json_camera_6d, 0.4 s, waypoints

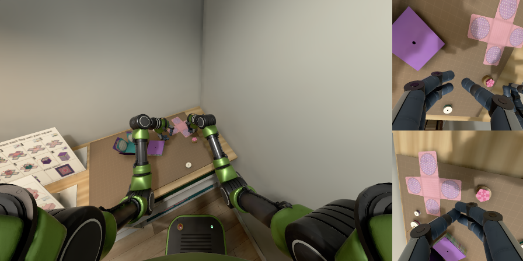R -41 -10 878, -21 40 89, 64 75 -18, 0, tips 0 -4 145, 12 4 146, -12 5 146. L -173 32 820, 16 50 85, 75 -62 23, 12, tips 0 15 145, 12 -14 146, -12 -14 146. Base. Head 0 52. Camera 807, 0 -62 -79
{"right": {"position": [-0.041, -0.010, 0.878], "rotation": [0.736, -0.536, 0.414, 0.642, 0.746, -0.175], "gripper": 0.000, "thumb": [0.000, -0.004, 0.145], "index": [0.012, 0.004, 0.146], "middle": [-0.012, 0.005, 0.146]}, "left": {"position": [-0.173, 0.032, 0.820], "rotation": [-0.643, -0.601, 0.475, 0.749, -0.622, 0.227], "gripper": 0.012, "thumb": [0.000, 0.015, 0.145], "index": [0.012, -0.014, 0.146], "middle": [-0.012, -0.014, 0.146]}, "base": [0.000, 0.000, 0.000], "head": [-0.002, 0.902]}

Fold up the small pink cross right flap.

{"right": {"position": [-0.041, -0.010, 0.878], "rotation": [0.736, -0.537, 0.413, 0.643, 0.746, -0.176], "gripper": 0.000, "thumb": [0.000, -0.002, 0.144], "index": [0.012, 0.003, 0.146], "middle": [-0.012, 0.004, 0.145]}, "left": {"position": [-0.173, 0.032, 0.820], "rotation": [-0.643, -0.601, 0.475, 0.749, -0.623, 0.226], "gripper": 0.012, "thumb": [0.000, 0.015, 0.146], "index": [0.012, -0.014, 0.146], "middle": [-0.012, -0.014, 0.146]}, "base": [0.003, 0.001, -0.076], "head": [-0.001, 0.902]}
